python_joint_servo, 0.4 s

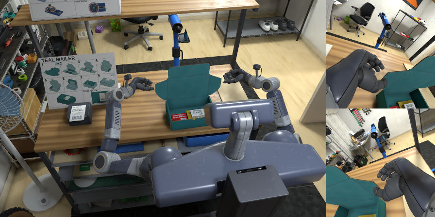R joints 51 59 -43 93 72 -63 57, 607 -202 1071, 28 86 -42, 95 -30 0, 26, tips 15 26 124, 21 67 125, 4 67 125, -13 68 122, -28 70 109. L joints 53 71 -54 77 99 -58 37, 626 203 1070, 9 -90 -42, -99 -10 0, 26, tips 15 -27 124, 21 -68 126, 4 -68 125, -13 -68 121, -27 -70 109. Torso joints 482. Base. Camera -402 283 1926, 70 -10 -71, -16 -99 -2
right.servo_j([0.893, 1.031, -0.745, 1.616, 1.249, -1.107, 0.999])
right.gripper.move(0.026)
right.move_thumb(0.015, 0.026, 0.124)
right.move_index(0.021, 0.067, 0.125)
right.move_middle(0.004, 0.067, 0.125)
right.move_ring(-0.013, 0.068, 0.122)
right.move_little(-0.028, 0.070, 0.109)
left.servo_j([0.928, 1.234, -0.945, 1.336, 1.727, -1.009, 0.654])
left.gripper.move(0.026)
left.move_thumb(0.015, -0.027, 0.124)
left.move_index(0.021, -0.068, 0.126)
left.move_middle(0.004, -0.068, 0.125)
left.move_ring(-0.013, -0.068, 0.121)
left.move_little(-0.027, -0.070, 0.109)
torso.move(0.482)
base.move(0.000, 0.000, 0.000)

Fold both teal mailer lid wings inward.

right.servo_j([0.878, 1.023, -0.755, 1.623, 1.215, -1.091, 1.024])
right.move_index(0.021, 0.067, 0.126)
right.move_middle(0.004, 0.067, 0.126)
left.servo_j([0.918, 1.227, -0.952, 1.343, 1.713, -0.995, 0.664])
left.move_ring(-0.012, -0.068, 0.121)
